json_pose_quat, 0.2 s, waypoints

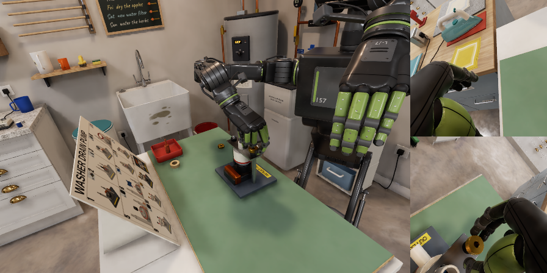R 460 -128 158, 1 1 -100, 8 100 1, 30, tips 15 24 124, 23 70 125, 6 70 125, -10 40 66, -21 39 60. L 527 93 304, 0 0 -100, -100 0 0, 96, tips 15 12 123, 21 -106 124, 4 -106 125, -13 -107 122, -28 -104 102. Base. Camera 911 131 496, -62 -61 -49, -64 76 -12
{"right": {"position": [0.460, -0.128, 0.158], "rotation": [0.003, 0.038, 0.999, 0.007], "gripper": 0.030, "thumb": [0.015, 0.024, 0.124], "index": [0.023, 0.070, 0.125], "middle": [0.006, 0.070, 0.125], "ring": [-0.010, 0.040, 0.066], "little": [-0.021, 0.039, 0.060]}, "left": {"position": [0.527, 0.093, 0.304], "rotation": [0.000, -0.707, 0.707, 0.002], "gripper": 0.096, "thumb": [0.015, 0.012, 0.123], "index": [0.021, -0.106, 0.124], "middle": [0.004, -0.106, 0.125], "ring": [-0.013, -0.107, 0.122], "little": [-0.028, -0.104, 0.102]}, "base": [0.000, 0.000, 0.000]}

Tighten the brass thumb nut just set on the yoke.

{"right": {"position": [0.460, -0.127, 0.157], "rotation": [0.004, -0.205, 0.979, 0.003], "thumb": [0.015, 0.024, 0.125]}, "left": {"position": [0.526, 0.094, 0.304], "rotation": [0.000, -0.707, 0.707, 0.001]}}
